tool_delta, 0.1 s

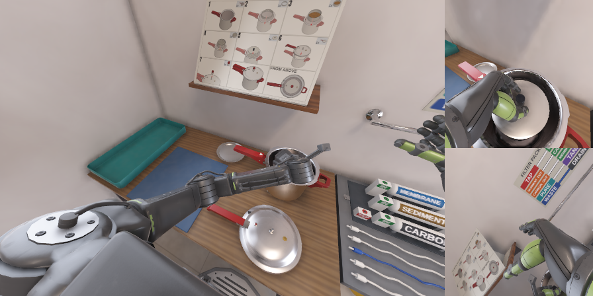R 373 172 220, -46 -16 88, 89 -10 45, 96, tips 15 -12 123, 21 106 124, 4 106 125, -13 107 122, -28 104 102. L 297 492 413, 54 80 24, 40 1 -92, 24, tips 16 -20 124, 15 -74 126, 6 -43 69, -10 -41 61, -22 -39 55. Base. Head 26 44. Camera 645, 0 69 72, 100 0 0

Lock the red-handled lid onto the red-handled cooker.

R500500500500500500500 L500500500500500500499t500499500i500500500m500500505r500500502l500501501 B500500500
